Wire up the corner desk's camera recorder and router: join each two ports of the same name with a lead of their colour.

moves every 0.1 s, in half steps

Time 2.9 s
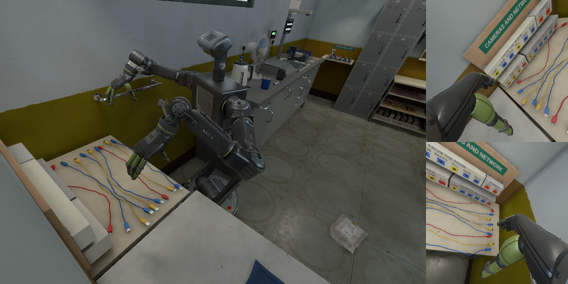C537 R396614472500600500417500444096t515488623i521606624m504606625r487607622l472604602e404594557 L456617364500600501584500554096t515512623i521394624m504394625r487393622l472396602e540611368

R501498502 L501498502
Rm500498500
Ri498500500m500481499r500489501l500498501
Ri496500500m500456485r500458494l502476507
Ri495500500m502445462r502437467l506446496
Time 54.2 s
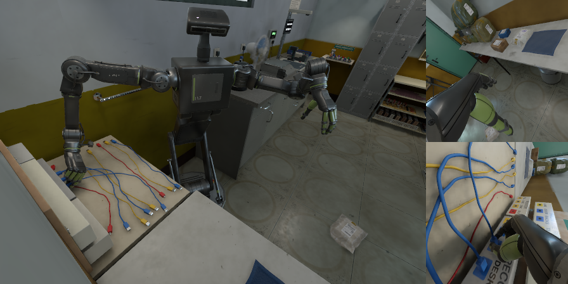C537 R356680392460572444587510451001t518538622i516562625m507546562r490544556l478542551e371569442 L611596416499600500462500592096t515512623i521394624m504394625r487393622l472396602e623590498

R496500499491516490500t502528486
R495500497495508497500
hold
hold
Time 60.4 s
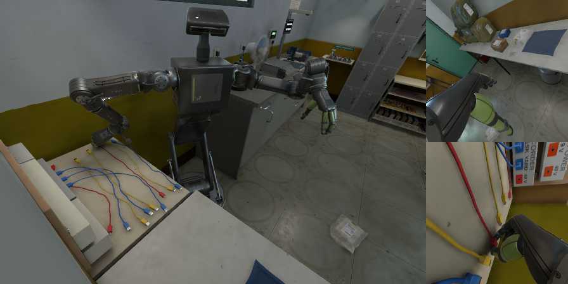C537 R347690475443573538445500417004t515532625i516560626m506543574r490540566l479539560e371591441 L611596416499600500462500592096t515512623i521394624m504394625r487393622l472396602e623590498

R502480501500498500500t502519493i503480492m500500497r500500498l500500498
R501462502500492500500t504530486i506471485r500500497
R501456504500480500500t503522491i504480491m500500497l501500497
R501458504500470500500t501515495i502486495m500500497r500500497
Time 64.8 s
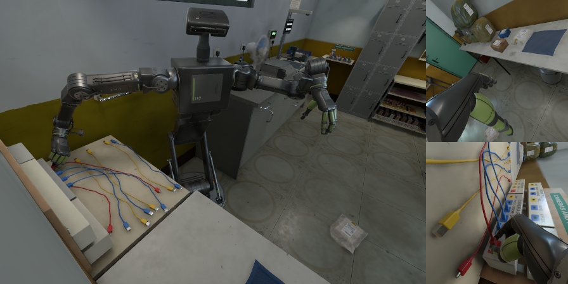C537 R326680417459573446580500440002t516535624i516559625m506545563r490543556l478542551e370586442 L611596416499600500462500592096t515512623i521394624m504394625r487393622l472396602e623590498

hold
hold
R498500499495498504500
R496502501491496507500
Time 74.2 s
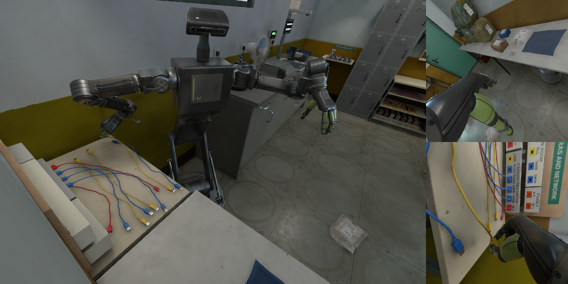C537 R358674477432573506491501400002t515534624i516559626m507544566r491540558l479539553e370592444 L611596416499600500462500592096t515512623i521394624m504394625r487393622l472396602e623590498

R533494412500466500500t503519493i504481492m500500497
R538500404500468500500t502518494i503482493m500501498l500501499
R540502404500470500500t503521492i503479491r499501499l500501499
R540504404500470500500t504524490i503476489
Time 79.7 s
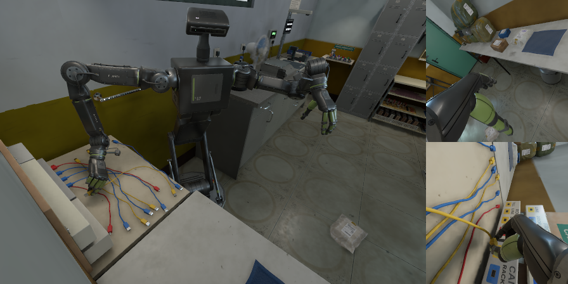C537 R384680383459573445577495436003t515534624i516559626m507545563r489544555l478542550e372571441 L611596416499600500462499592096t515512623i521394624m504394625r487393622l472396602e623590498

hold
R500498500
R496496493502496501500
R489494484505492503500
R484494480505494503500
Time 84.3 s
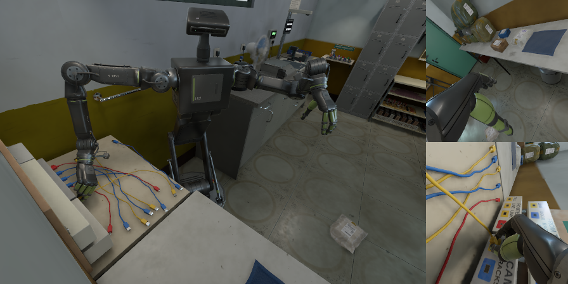C537 R377680375460573445580499440001t516537624i516560626m507545563r489544555l478542550e371572440 L611596416499600500462499592096t515512623i521394624m504394625r487393622l472396602e623590498

hold
hold
R496498501t503517494i503481493
R499498502t499500500i500499500
R499498502t500498500i500502500
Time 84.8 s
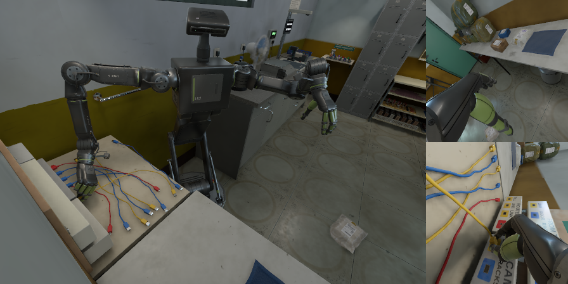C537 R377680375460573445580499440003t516536624i517561626m507545563r489544555l478542550e371572440 L611596416499600500462499592096t515512623i521394624m504394625r487393622l472396602e623590498

R499496504t500497500i499504500
R508488514t500493500i499506499m500500502r500499502l500499501
R521480531t499493500m500498506r501497504l501498505
R531470552499504498500i499502499m500499504r500498506l501499504
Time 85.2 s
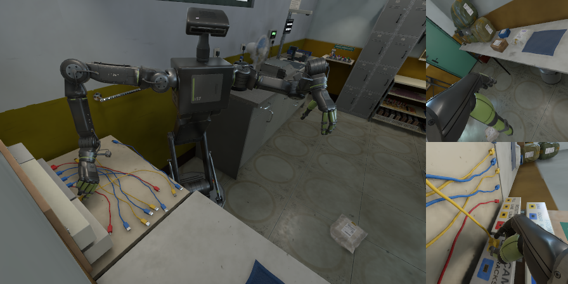C537 R379678378459573445580499440011t516529624i516567626m507545565r490542557l478540552e372569441 L611596415499600500462499592096t515512623i521394624m504394625r487393622l472396602e623590498

R532466568499508498500m500499507r500499504l501498504
R517476583500518500500i500499500m500498504l501499504
R501488593500528500500i500499500m500499504r500500502l501499504
R492496596500534500500m499500502r500500502l500501503
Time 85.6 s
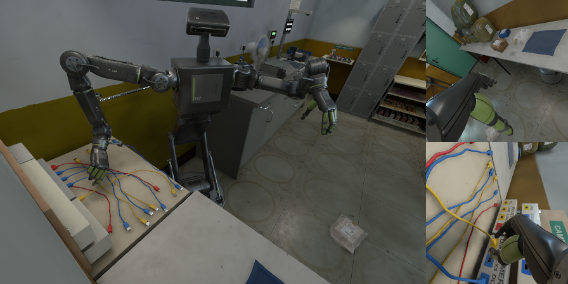C537 R382673395453573451571498430012t515527624i515567625m507542571r490541562l479539558e373562443 L611596416499600500462499592096t515512623i521394624m504394625r487393622l472396602e623590498

R487500595500536500500r500500502l500500502
R485500594500536500500m500501502r500500502
R485500594501536502500r500500502
R485500594501536502500
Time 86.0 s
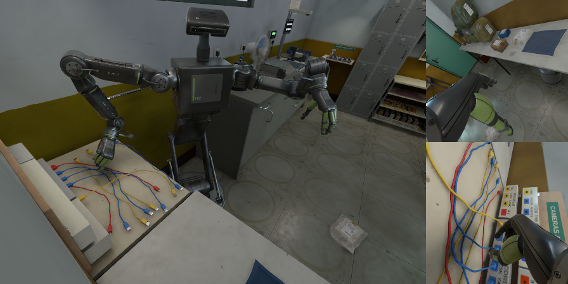C537 R379673417441573465549499413013t515527624i515567625m507543573r490541565l478539560e372565442 L611596416499600500462499592096t515512623i521394624m504394625r487393622l472396602e623590498

R485500594500536500500r500499501
R485500594500536500500r500499501
R485500594500536500500
R485500594500536500500
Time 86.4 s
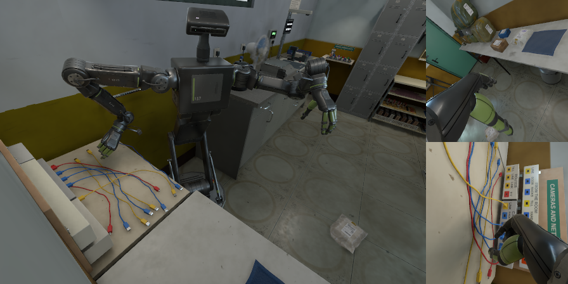C537 R375673438434573483524499403013t515527624i515567625m507543574r490540566l478539560e371573442 L611596416499600500462499592096t515512623i521394624m504394625r487393622l472396602e623590498

R484500592501536502500
R482500592502536501500
R482500592502536499500
R483498594500536500500
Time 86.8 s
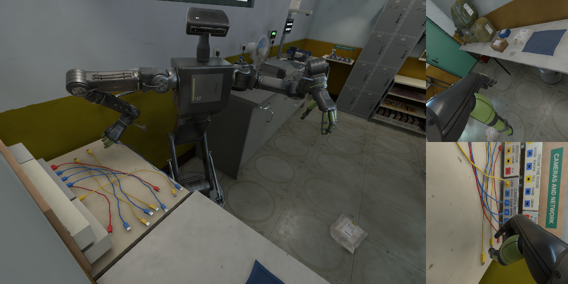C537 R371673459432574502497499400013t515527624i515567625m507543574r490540566l478539560e370584442 L611596416499600500462499592096t515512623i521394624m504394625r487393622l472396602e623590498

R482500592501536502500
R483504588501536502500
R485508581500536500500
R488520561500534500500
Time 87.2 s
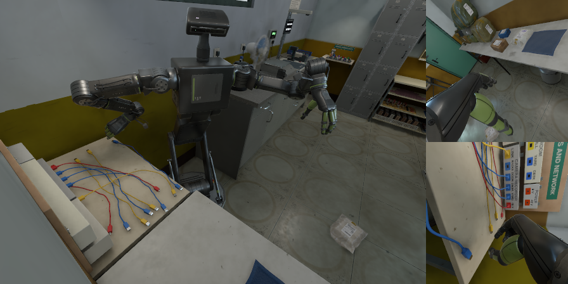C537 R367674480435574520470499405013t515527624i515567625m507543574r490540566l478539560e370595444 L611596416499600500462500592096t515512623i521394624m504394625r487393622l472396602e623590498

R492532538502532501500
R497536518502526499500
R499530502500516500500
R501516498500508500500
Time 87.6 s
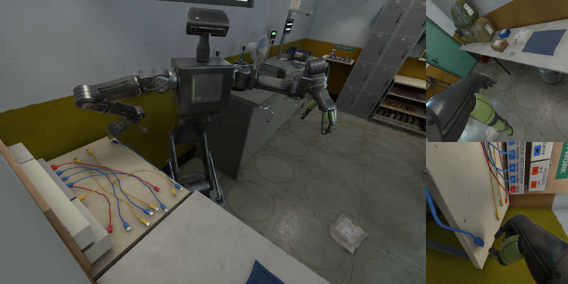C537 R366682485440573532452499412013t515527624i515567625m507543574r490540566l478539560e371600445 L611596416499600500462500592096t515512623i521394624m504394625r487393622l472396602e623590498

R502504499
hold
hold
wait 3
R498500499
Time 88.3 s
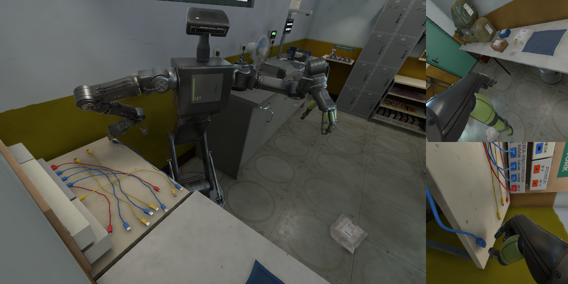C537 R366682485440573533451500413013t515527624i515567625m507543574r490540566l478539560e371600445 L611596416499600500462500592096t515512623i521394624m504394625r487393622l472396602e623590498

hold
hold
hold
R503504503500494500500
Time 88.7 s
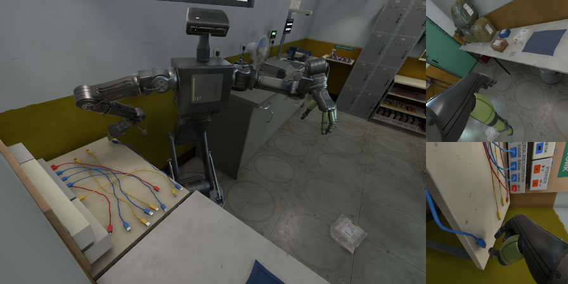C537 R366683485440573533452499412013t515527624i515567625m507543574r490540566l478539560e371600444 L611596416499600500462500592096t515512623i521394624m504394625r487393622l472396602e623590498

R505508505500490500500
R505512505500486500500
R505516505500482500500
R506518507502482499500
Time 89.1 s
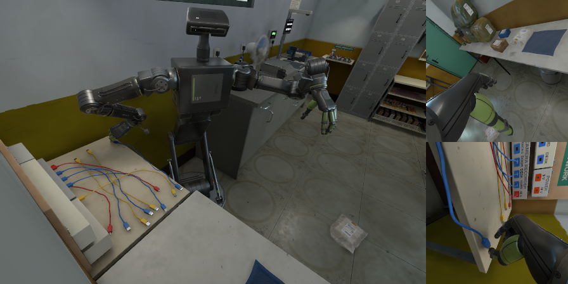C537 R367686486437573525462500407013t515527624i515567625m507543574r490540566l478539560e372605446 L611596416499600500462500592096t515512623i521394624m504394625r487393622l472396602e623590498

R506518507500486500500
R505518503500492500500
R500516500
R499516498
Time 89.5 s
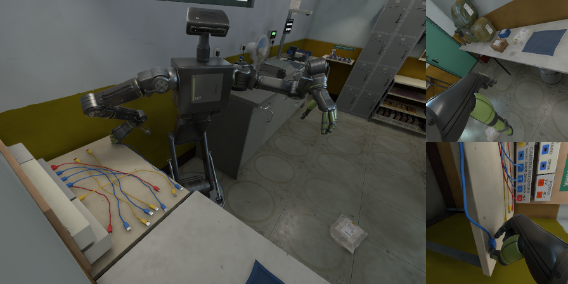C537 R367690486436573522467500405013t515527624i515567625m507543574r490540566l478539560e373610448 L611596416499600500462500592096t515512623i521394624m504394625r487393622l472396602e623590498

R500514500
R500510500
Rt502502500i501497500
Rt502508498i502492498m500500498r500500498l501501498
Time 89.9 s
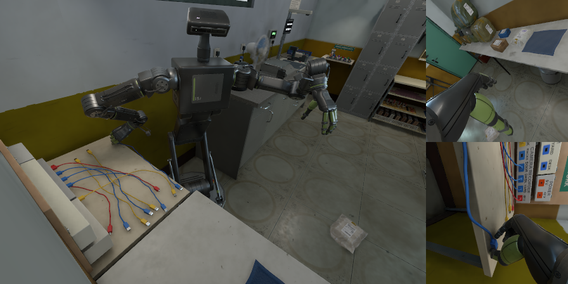C537 R368691486435573522467500405012t514528624i515567625m507543574r490540566l478539560e373611448 L612596416499600500462499592096t515512623i521394624m504394625r487393622l472396602e623590498

Rt502513497i502487497m500500497r500500497
R501506502t503515496i503484495m500500497r500500497l501501497
R501502504501504498500t503520493i504475491m500500497r500500497
R500498506t503524489i506469486m500500497r500500497l500500498
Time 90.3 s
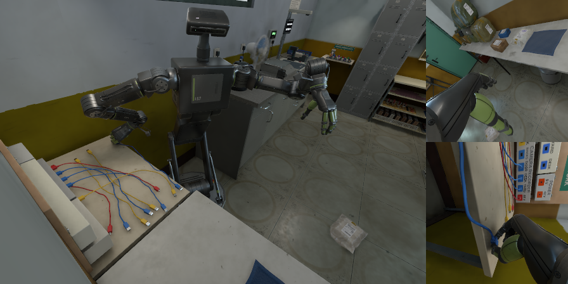C537 R367691486435573523466500406001t515537622i515561624m507543570r490540562l479540556e373611448 L611596416499600500462499592096t515512623i521394624m504394625r487393622l472396602e623590498

Ri505471487m500500497r500500497l500500498
Rt504526488i506471487m500500497r500500497l500500498
R501498502t503523490i504474489m500500497r500501497l501501498
R501496502t504526488i505471486m500500497r500501497l500501498
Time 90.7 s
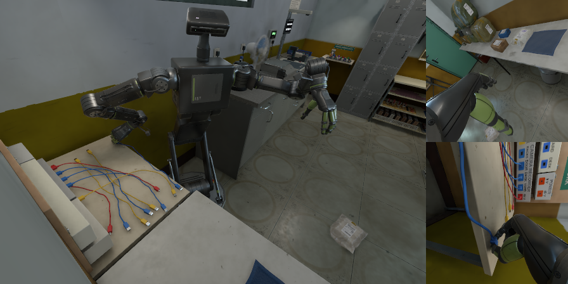C537 R367690487436573523466500406000t515537622i517561625m507543566r490541559l479540553e373610448 L611596416499600500462500592096t515512623i521394624m504394625r487393622l472396602e623590498

R501480502500498500500t503520492i504478491m500500497l500501498
R500462500500494500500t502516494i502482493m500501498r500501498l500501498
R501452502500482500500t502509497i499489496m500501498l500501498
R503454503500470500500i496488495r500501499e491484513
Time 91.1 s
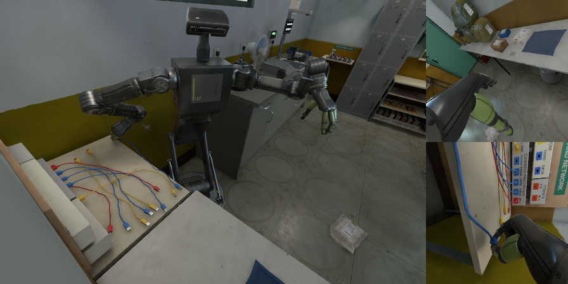C537 R367682487434573517475500403002t515536623i517561625m507544563r490542556l478542551e372607448 L611596416499600500462500592096t515512623i521394624m504394625r487393622l472396602e623590498

R502460499500468500500i499489496m500501499r499501499e486474525
R501466496500472500500t502512496i501487496r499502499e480460526
R502472485500472500500t502516494i502484494e485460519
R507476459500468500500t502513495i502486495e492460494
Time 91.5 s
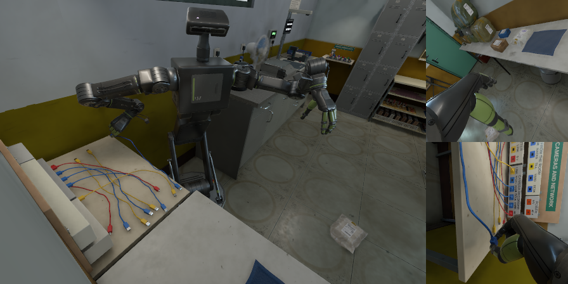C537 R368675484431573502497500400002t516536623i516561625m507545562r490543555l478542551e369600453 L611596416499600500462500592096t515512623i521394624m504394625r487393622l472396602e623590498

R511482435500466500500t501510496i502489496
R513490413499466498500
R514498401499468498500
R515502396500470500500t501511497
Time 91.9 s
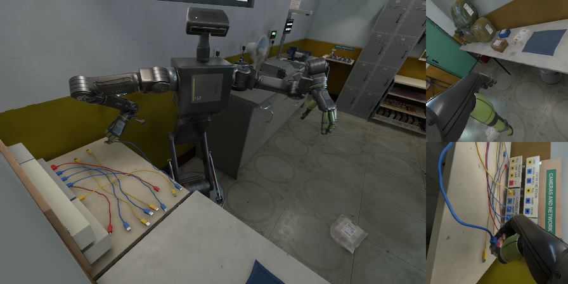C537 R371674463433573485523500403003t516535622i516561625m507545562r490543555l478542551e369590445 L611596416499600500462500592096t515512623i521394624m504394625r487393622l472396602e623590498

R513504397500472500500t501514495i502486495
R513502399500472500500t502518493i503483493
R513502399500472500500t502521492i504479492
R513502399499470498500t502524490i504476490
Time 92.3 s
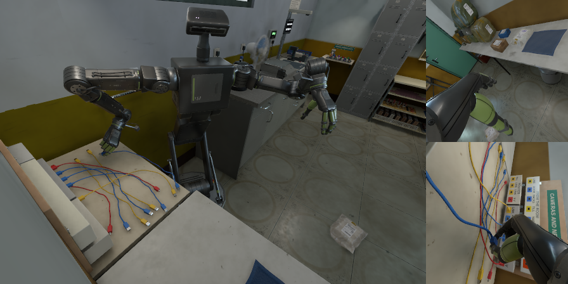C537 R374675439438573471543501410002t516536623i518561625m507545562r490543555l478542551e372578437 L611596416499600500462500592096t515512623i521394624m504394625r487393622l472396602e623590498

R513502399499470498500t503526488i504473488
R513502399500472500500t504527487i502471485
R513502399500472500500t506529486i502469484
R513502399499470498500i505469485
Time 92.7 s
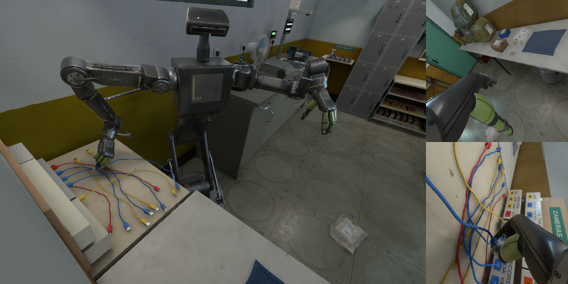C537 R377676416446573458562501422001t515537623i516560625m507545562r490543555l478542551e375568434 L611596416499600500462499592096t515512623i521394624m504394625r487393622l472396602e623590498

R509504400499470498500
R499510407500472500500
R487516416500474500500
R479518441499480498500
